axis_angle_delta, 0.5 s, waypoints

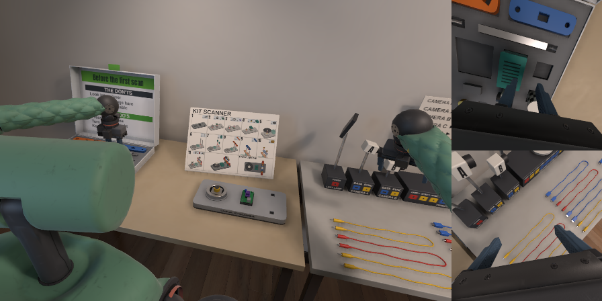R 653 -710 255, 32 -35 -88, -53 -84 14, 110. L 728 390 99, 0 -1 -100, 3 -100 1, 38. Base. Camera -105 -267 679, 85 16 -50, 21 -98 6

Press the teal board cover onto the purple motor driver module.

right position: 0.0 0.0 0.0
left position: 0.6 4.0 -1.6; rotation: 0.26 -0.31 -0.91 1.5
base: 0.0 0.0 0.0
